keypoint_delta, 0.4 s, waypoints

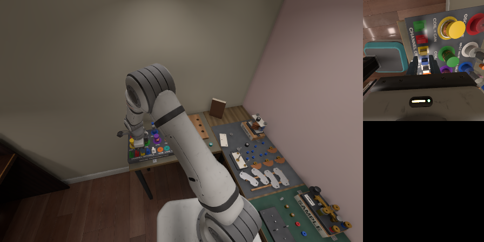R -224 723 463, 0 100 0, -19 0 98, 28. Base. Camera 1528, 0 73 69, 100 0 0

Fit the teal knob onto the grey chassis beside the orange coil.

R574487514486499495514499506 B500500500
